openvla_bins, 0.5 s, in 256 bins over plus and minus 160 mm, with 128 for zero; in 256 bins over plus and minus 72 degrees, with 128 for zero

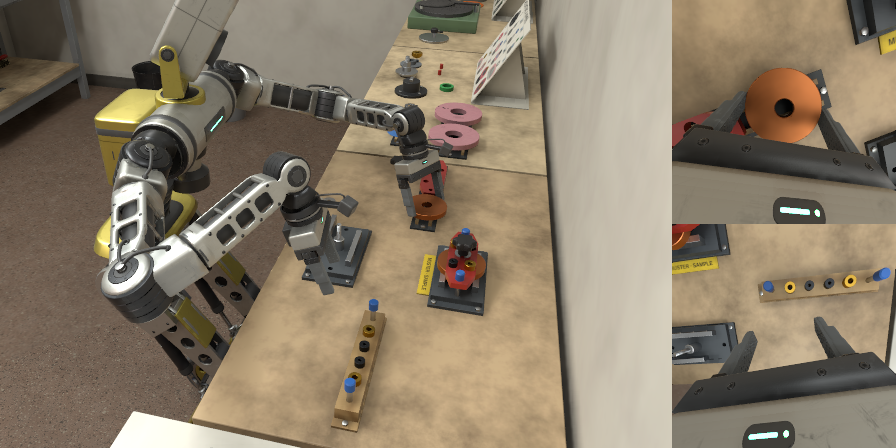R -11 84 1105, 33 80 50, -11 55 -82, 80. L 220 -50 1525, 24 92 31, -73 38 -57, 98. Base. Camera 1639, 1 -83 -56

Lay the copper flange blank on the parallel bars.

128 128 128 128 128 128 186 85 110 76 128 118 121 206 128 128 128
